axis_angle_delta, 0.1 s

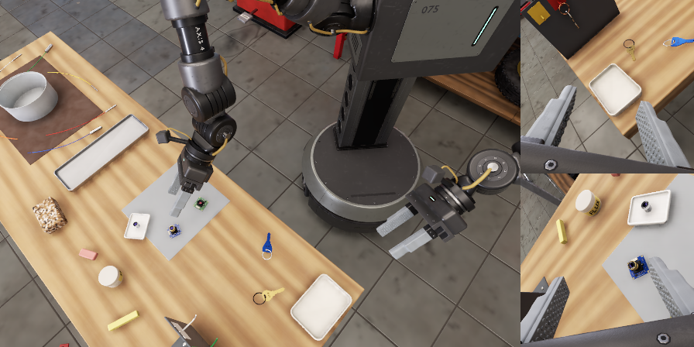R 428 -651 128, 52 -56 -65, -85 -25 -46, 80. L 571 -199 186, 38 -78 -50, -81 -2 -59, 60. Camera 759 -419 819, -49 -4 -87, 4 100 -6

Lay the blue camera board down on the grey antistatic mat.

done
